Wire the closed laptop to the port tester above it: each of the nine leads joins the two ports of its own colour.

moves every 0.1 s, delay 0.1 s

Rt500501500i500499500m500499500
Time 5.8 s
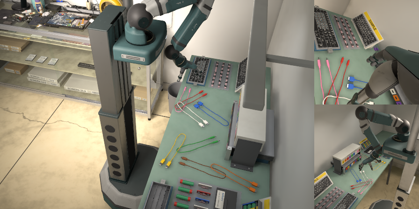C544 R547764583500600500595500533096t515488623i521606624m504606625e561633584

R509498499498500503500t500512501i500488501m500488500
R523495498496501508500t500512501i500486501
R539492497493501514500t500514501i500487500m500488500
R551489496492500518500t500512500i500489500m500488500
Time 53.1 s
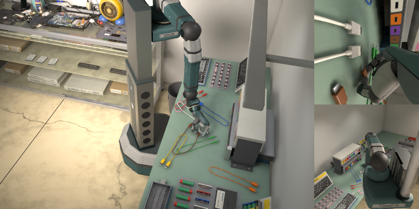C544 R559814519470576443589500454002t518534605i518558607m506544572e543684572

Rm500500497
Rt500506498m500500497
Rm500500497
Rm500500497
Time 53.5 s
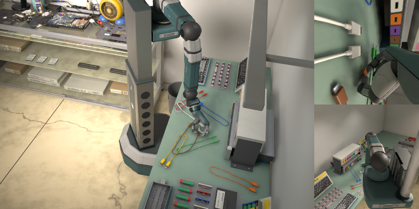C544 R559814519470576443589500454001t518534605i518558608m506544568e543684573

R500501499503503498500
R500500499507507494500m500500497
R499500498510511491500
R499500498513514489500t500505498m500501498
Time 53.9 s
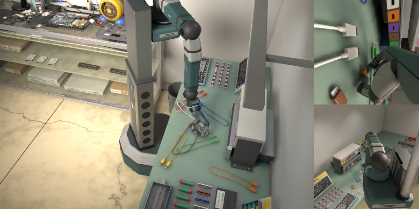C544 R559814519471583453584498446001t518534606i518558608m506544564e542682572

R499500498514516489500m500501498
R499500498513516489500t500503499i501495497
R499500498512517488500t500502500i501496498
R500501499511518488500t500501500m500500501
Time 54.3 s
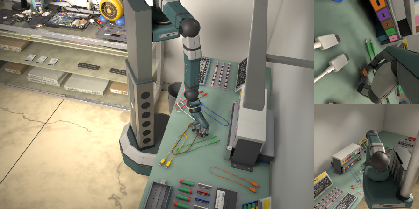C544 R559815519478595476568498427002t518534606i518558608m506545563e541679572

R499501499510518488500m500500502
R499501499509519488500t500502499
R498501500508519487500
R498501500506519487500
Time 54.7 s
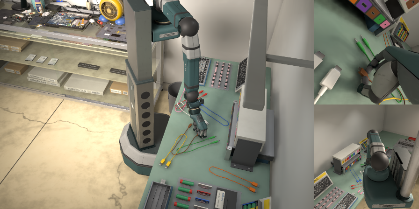C544 R559815520492599494545499411002t518534606i519558608m506545564e539679571

R499501500505519487500t500503499i501495498
R499501500504519486500m500500499
R498501501503520486500
R498501501502519485500t500502499i500496498
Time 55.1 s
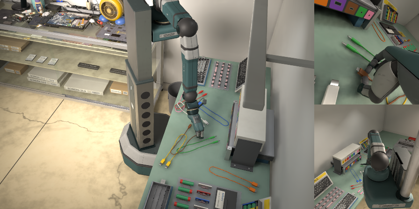C544 R560815520511599501517499401002t518534606i519558608m506545564e538679571

R499501501500519485500t500503499
R499501501499518484500t500504498i501495497
R499501501498518484500i501494497
R499501501497517483500t500505498m500500499
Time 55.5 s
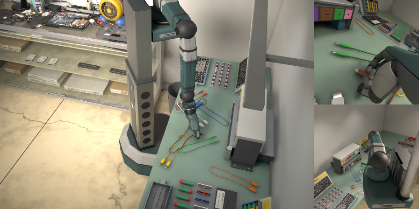C544 R560815520534594494489498401002t518534606i519558608m506545563e537682570

R499501501495516483500t500506497i501493496
R499501501493515482500
R499502502493514481500t501506497
R500502502492513481500
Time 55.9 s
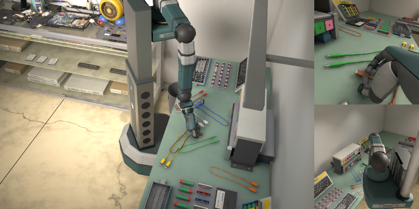C544 R560815520554581477466496406002t517534606i518558608m506545563e536688570

R500502501492512480500
R500503501492511480500
R500503501493509482500
R500502501494506485500
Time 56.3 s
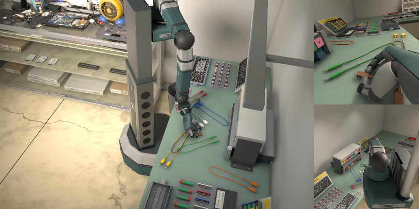C544 R561815519569560460451499413002t518534606i518558608m506545563e536698571

R500502501497504491500
hold
hold
hold
R501500501
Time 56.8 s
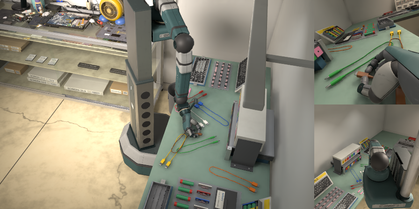C544 R561814519572553456448500415002t518534606i518558608m506545563e535701572

R501494501t501511495i503488493m500500501
R502480500t502517491i504483489
R505467497500499501500t501514493i500486491
R520465489502495504500t502510495i497490494m500501499
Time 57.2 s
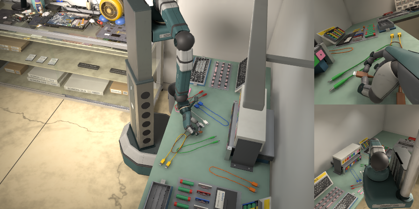C544 R562806519572554457448500414002t517534606i520557608m506545563e536693571

R536470481505491508500t502509496i500491495
R546476477507489510500
R548483477507489510500t501509495
R539495482505491507500t501512494i502489494
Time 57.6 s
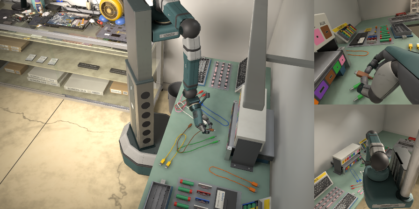C544 R581796510569567473462502407003t518534607i519557608m506546562e543678573

R527506488503494504500t501514492i503488492
R516513494501497502500t501515491i503486490
R510514497500498501500t501517490i503484490
R505508499i503485490
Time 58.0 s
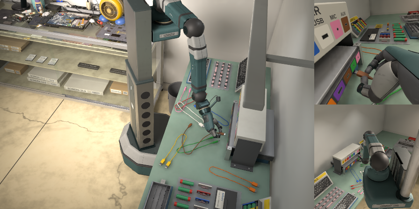C544 R588802508568570478467503406002t519534607i519557608m506546562e547683574

Rt500512493i502489493
R499500500t500508495i501492495m500500499
hold
Rm501500500
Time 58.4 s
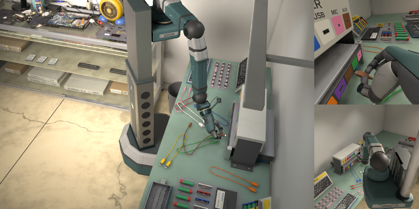C544 R588802507568570478467502406003t518534606i519557608m506546562e547684574

hold
hold
hold
R502500500500498503500
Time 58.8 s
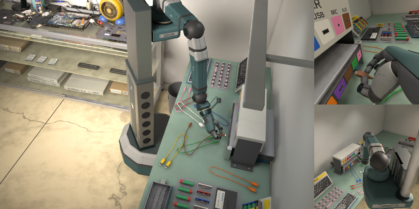C544 R588802507568570478467502406003t518534606i519557608m507546562e547684574

R503499500500496505500
R506498499500495506500
R507499498500495506500
R506499498500496504500
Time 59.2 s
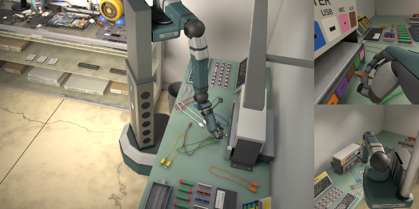C544 R590802507564575482473500404003t518534606i519557608m507546562e548683575

R504500499
R503500499
R503500500500500499500
R503499500
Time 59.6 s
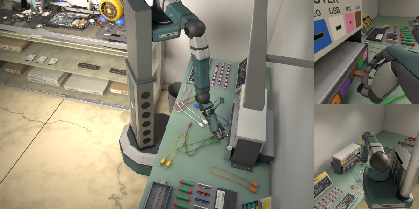C544 R591802507563576483474500403002t518534606i519557608m507546562e548683575

Rt501510495i501490494
R502499499t502512494i502488493
R501498499t502514493i503486492
R501498499t502516491i503485490
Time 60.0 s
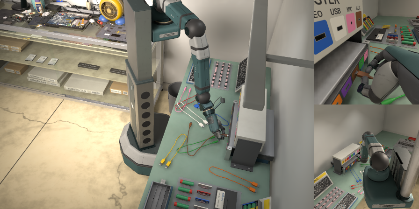C544 R591801507563575483474500403002t518534606i519557608m507546562e548682575

R502498499t502518490i503483489
Rt503519489i504483488
R501498499
hold
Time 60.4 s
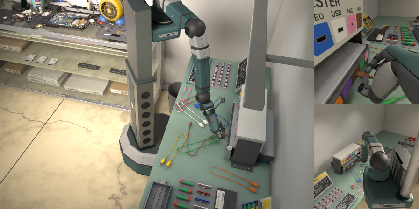C544 R592801507563575483474500403002t517534606i519557608m507546562e548682575

hold
hold
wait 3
R502500500t503521487i504481487
R502500500500500499500t503523485i505480485
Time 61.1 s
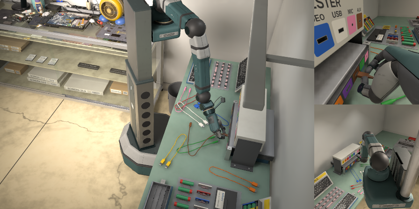C544 R592801507563575483474500403002t518534606i518557608m507546562e548682575

Rt503524484i505478484
R502499499
R502499498
hold
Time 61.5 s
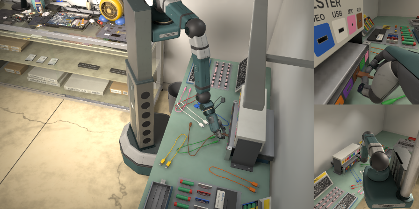C544 R592801507564575483474500403002t517534607i518557608m507546562e549682575

hold
hold
R503499498
R504499499
hold
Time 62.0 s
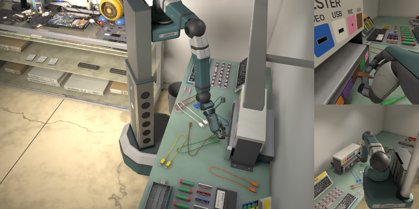C544 R592801507564575483474500403002t517534607i518558608m507546562e549682575

hold
R504500498
R504500497
R504499497
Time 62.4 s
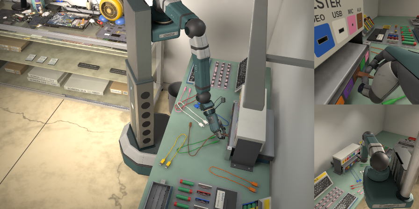C544 R592801507564575483474500403002t517534606i518558608m507546562e549682575

hold
R504499498
R505499499
R505499499500500499500
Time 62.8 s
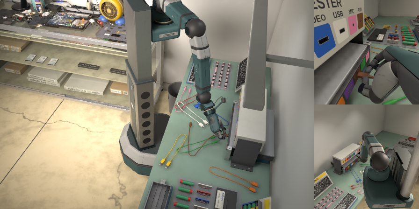C544 R593801507564575483474500403002t517534607i518558608m507546562e549682575

hold
hold
R502499499t504519489i504482488
R500499499t501507497i501493497
R498499500t500499500i500501500
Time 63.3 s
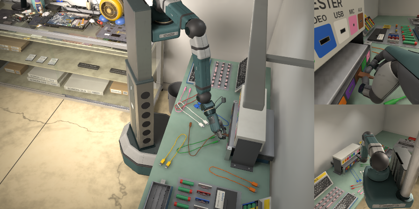C544 R593801507565574483474500404002t516534607i518558608m507546562e549682575

R496499501500500500500t500496501i500503500
R493497502500501500500t500495501i500505500
R490495503t500492500i499509499m500499505
R489491504500501500500t501496499i499506499
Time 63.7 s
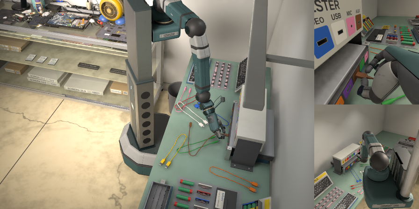C544 R590799508564574482472500404013t516527607i518565608m507545565e548680575

R487487504500502500500t501499499m499500506
R482480505500502501500m499500506
R479476507499500503500m499500505
R476483510495494511500m500499505
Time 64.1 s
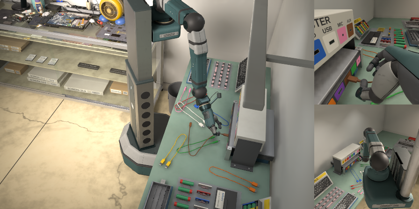C544 R583792510562576480471499404013t517527606i517567607m506545571e545671574

R476493512492487520500
R478502513491483525500
R480507513491482526500
R481509513491482526500
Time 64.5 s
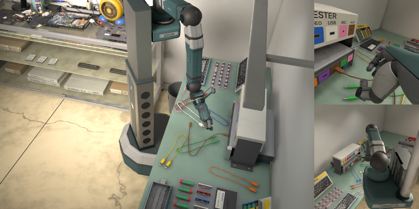C544 R572792515539590480496480402013t517527606i517567607m506544574e541666574

R481509513491482526500
R481510513492481526500
R482510513492481526500
R482510513492481525500
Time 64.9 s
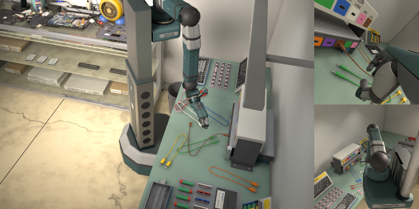C544 R563796520510596475532473409013t517527606i517567607m506544574e539666573

R481510513492481525500
R480511514492481526500
R480511514492481526500
R480512514492481526500
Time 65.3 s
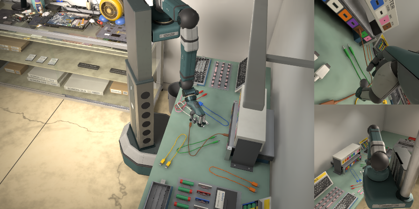C544 R552801526480589459568483429013t517527606i517567607m506544574e538669572

R481512513493481525500
R483510511494484521500
R486507509495488516500
R492504505497493509500
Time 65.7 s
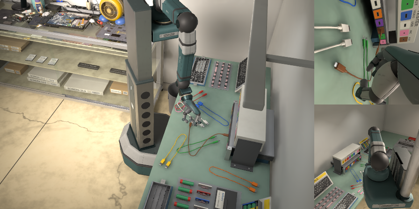C544 R546804529467578447584498445013t517527606i517567607m506544574e537673571

hold
hold
R500500500501500500500
hold
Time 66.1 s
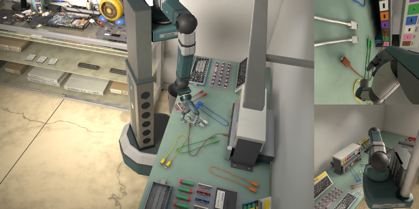C544 R545804530466577446585500447013t517527606i517567607m506544574e537673571

hold
R506508507500498500500
R512516514500496500500
R511519513
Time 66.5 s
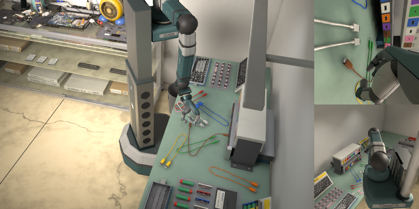C544 R548809533468577445587500450013t517527606i517567607m506544574e539676571

R507518508500498500500
R503514504
R502510502
R501505501
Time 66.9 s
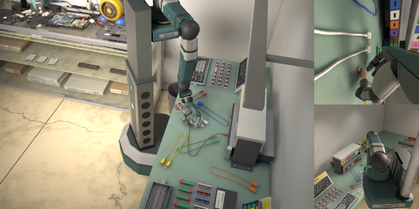C544 R549814535468577444587500451012t517527606i517567607m506544574e541683572

hold
hold
Rt501505500i501496500
hold
Ri500496500
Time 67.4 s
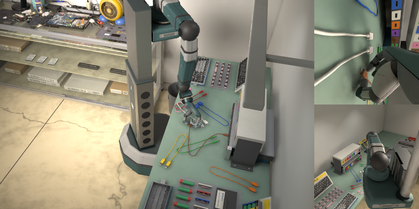C544 R549814535469577444587500451007t517531606i518564607m506544574e541683572

Ri500496500
Ri500496500
Rt500498500i500496500
Rt500496500i501496500
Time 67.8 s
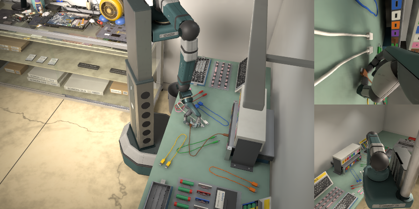C544 R549814535469577444587500451005t518532606i518560607m506544574e541683572

Rt500501500i500499500
Rt501505498i501497498m500500498
Rt501509497i501495497m500500497
Rm500500497
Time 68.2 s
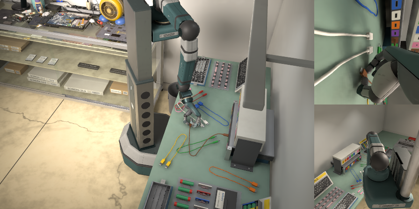C544 R549814535468577444587500451002t518533605i519559607m506544572e541683572

Rt500503500i500496499m500500497
Rt500500501i500497500m500500497
Rt500501500i501497499m500500497
Rt500502499i501496498m500500497
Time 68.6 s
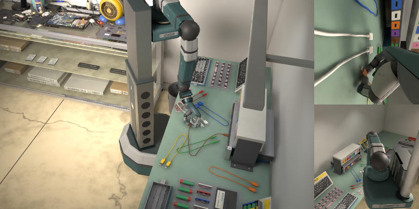C544 R549814535469577444587500451002t518534606i518558608m506544569e541683572

R500501500501502498500t500504498m500500497
R500501499505506495500i501495497m500500497
R499500499509510492500t500505498i501494497m500500497
R499500499513514489500
